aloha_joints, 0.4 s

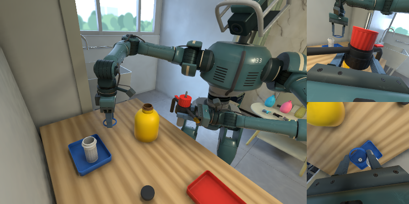R joints 117 70 -123 89 -81 83 -103, 457 -454 171, 0 -1 -100, 88 48 -1, 52. L joints 76 13 -114 115 -59 -29 -52, 290 -201 189, 9 -100 0, -100 -9 0, 66. Torso joints 433. Base. Camera 851 -161 534, -83 -25 -50, -33 94 7
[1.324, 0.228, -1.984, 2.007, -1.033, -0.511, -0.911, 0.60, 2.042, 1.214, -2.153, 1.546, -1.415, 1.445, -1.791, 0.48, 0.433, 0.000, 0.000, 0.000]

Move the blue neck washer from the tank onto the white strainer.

[1.323, 0.230, -1.983, 2.007, -1.036, -0.510, -0.909, 0.52, 1.820, 0.967, -2.099, 1.007, -1.287, 1.382, -2.183, 0.39, 0.433, 0.000, 0.000, 0.000]
